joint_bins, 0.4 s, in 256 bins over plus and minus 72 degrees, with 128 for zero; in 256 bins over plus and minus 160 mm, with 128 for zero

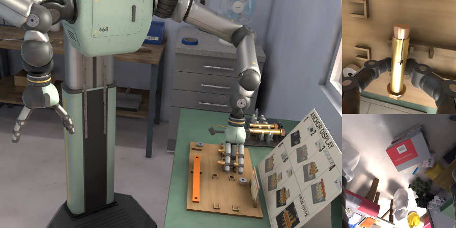R joints -31 118 22 132 -65 10 57, 382 -359 248, 0 0 -100, 0 100 0, 126, tips 0 -75 145, 23 74 147, 0 74 147, -23 74 147. L joints 61 52 -84 95 -60 -18 85, 535 263 37, 17 -14 -97, -76 61 -22, 9, tips 0 14 144, 23 -97 134, 0 -13 146, -23 -97 133. Torso joints 799. Camera 1330 -633 788, -72 54 -44, 57 82 8

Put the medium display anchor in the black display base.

128 128 128 128 128 128 128 255 128 128 128 128 128 128 128 128 128 128 128 128 130 139 132 138 123 131 130 0 128 128 128 128 135 132 128 128 128 128 135 132 128
